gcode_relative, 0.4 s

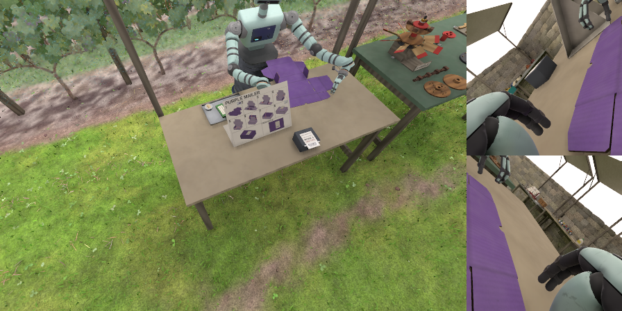R 740 -68 817, 27 27 -92, 64 66 38, 47, tips 13 9 104, 18 69 105, 3 69 105. L 739 323 819, 26 -28 -93, -64 66 -38, 47, tips 13 -9 105, 17 -69 106, 3 -69 105. Base. Camera 1732 -687 1964, -51 13 -85, 29 96 -3

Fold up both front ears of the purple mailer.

T1 G91 G1 X0.0 Y0.0 Z0.0 A0.0 B0.0 C0.0 S47.4
T2 G91 G1 X-0.8 Y-0.5 Z-0.9
